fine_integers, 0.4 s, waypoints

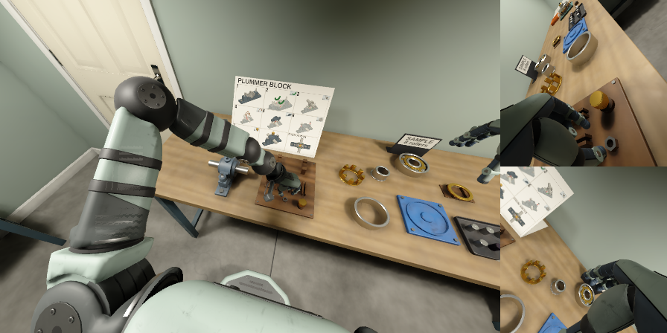R 448 -357 343, 0 0 -100, 100 0 0, 81, tips 13 -10 103, 18 89 104, 3 90 105, -11 90 102. L 448 -41 61, -1 -1 -100, -38 93 0, 16, tips 13 -19 104, 13 -60 106, 5 -36 62, -8 -34 55. Base. Head 14 52. Camera 127 17 598, 60 15 -79, 25 -97 0
44806,-35700,34330,-22205,-22197,-8,8060,1253,-1036,10329,1775,8899,10427,330,8962,10528,-1055,8990,10218,44756,-4098,6053,6047,-30704,85,1634,1255,-1917,10419,1260,-5985,10559,511,-3637,6186,-818,-3403,5529,0,0,0,2485,9023

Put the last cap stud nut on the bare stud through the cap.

44825,-35682,34326,-22203,-22198,11,8060,1251,-1033,10330,1776,8897,10428,329,8961,10529,-1056,8988,10219,44635,-4077,2077,5915,-30721,65,1635,1247,-1930,10419,1310,-5994,10564,504,-3642,6235,-816,-3402,5539,5,2,-2,2484,9021
